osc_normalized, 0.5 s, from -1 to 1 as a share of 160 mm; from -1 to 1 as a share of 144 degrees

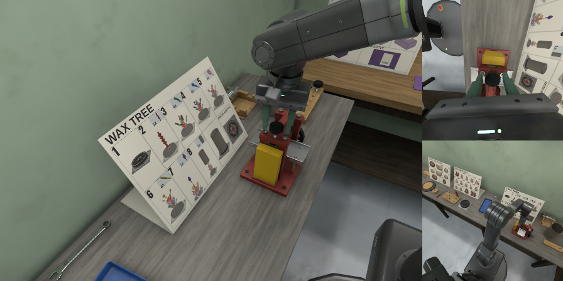R 469 -130 201, 0 0 -100, 98 19 0, 44. Camera 327 355 626, 42 -59 -69, -84 -54 -5

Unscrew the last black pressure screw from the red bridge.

[0.001, 0.000, 0.000, 0.000, 0.002, -0.436, 0.20]
